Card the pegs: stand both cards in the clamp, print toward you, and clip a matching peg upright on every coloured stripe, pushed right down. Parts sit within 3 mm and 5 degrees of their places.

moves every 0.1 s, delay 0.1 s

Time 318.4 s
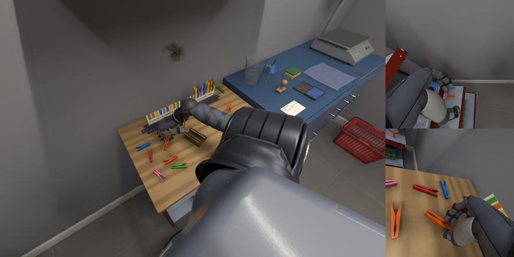C552 R471660360499600494401500512011t515536624i523562625m507561625r490540564l479539557e564615322 L348616222500600500593500464036t515479624i524428625m506427625r490460566l479461560e401573138 E442552

R513459532508504491500t502523490m499487494r500500497l501500498e500481523
R517466540516508484500t502522491i498487495l500500498
R519475543522511478500r500500497l500500498
R518479541527512475500t502520492i498489496m499490496l500500498
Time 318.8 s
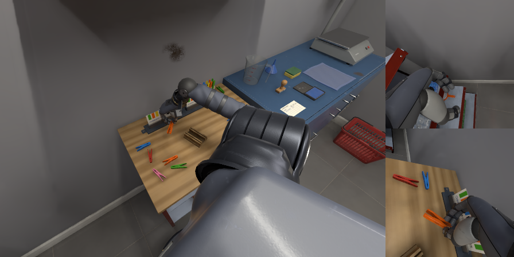C552 R478645375517598510404515522008t515537623i523561625m507560624r490540561l479539555e564607332 L348616222500600500593500464036t515479624i524428625m506427625r490460566l479461560e401573138 E442552

R516480538530511475500t503523490i498488496m499489495r500501497l500501498
R510481534532511477500l500501498
R505482532534511479500
R501482528535511482500r499501499l500501499
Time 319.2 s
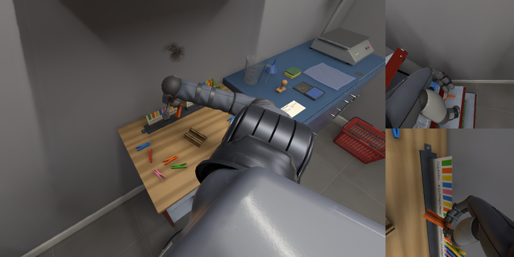C552 R486635393554572543419531549008t515537623i523561625m507560625r490541558l479541552e558599342 L348616222500600500593500464036t515479624i524428625m506427625r490460566l479461560e401573138 E442552

R498483522537511485500
R498485515538512487500
R500487510536512489500t503522491r500501499
R504490511530510491500
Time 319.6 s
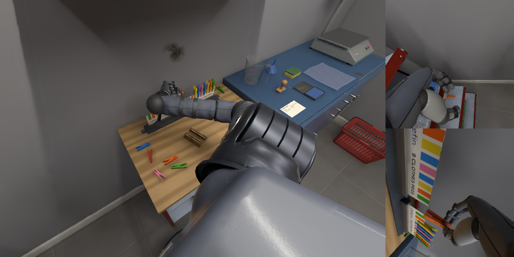C552 R487626403575529559436512576008t515538623i523561625m507560625r490542557l478541551e545603344 L348616222500600500593500464036t515479624i524428625m506427625r490460566l479461560e401573138 E442552

R508494515522508494500
R508501517511504497500t502519493i499489496m499490496r500501499
R507507516503501499500t502514495i499492497m499492497
R504506509t502515495
